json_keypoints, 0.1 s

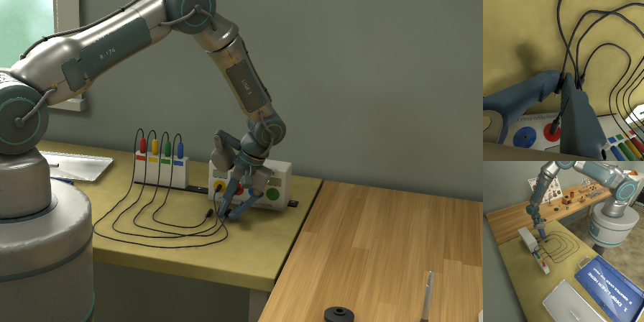R 596 -72 878, -13 33 -94, -35 87 35, 9. Base. Camera -741 -1085 1636, 76 55 -35, 60 -80 4
{"arm": {"points": [612.1, -111.7, 990.6, 601.6, -84.8, 873.2, 591.3, -59.4, 883.6]}, "base": [0.0, 0.0, 0.000]}

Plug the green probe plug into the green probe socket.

{"arm": {"points": [624.4, -126.1, 1010.0, 612.3, -95.1, 894.3, 605.2, -77.7, 901.4]}}
